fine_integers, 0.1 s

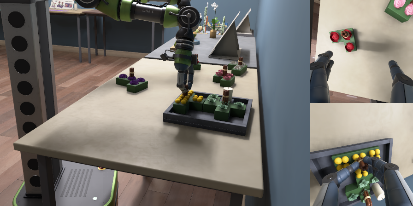R 523 -317 87, 13 24 -96, 40 87 28, 8, tips 0 -12 143, 12 12 145, -12 14 145. L 588 223 145, 9 -1 -100, -12 -99 0, 126, tips 0 75 145, 12 -74 147, -12 -74 147. Base. Camera 372 -1379 435, 4 93 -36, 100 -3 3
52301,-31721,8684,6501,29633,4094,827,0,-1242,14304,1152,1197,14486,-1152,1392,14535,58845,22280,14460,31235,-1801,1478,12610,0,7519,14542,1152,-7410,14652,-1152,-7410,14652,0,0,0

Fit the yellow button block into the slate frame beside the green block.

52307,-31698,8560,6504,29627,4101,628,0,-1350,14305,1152,1205,14488,-1152,1397,14534,58899,22261,14446,31237,-1805,1493,12610,0,7520,14542,1152,-7410,14652,-1151,-7410,14652,0,0,0
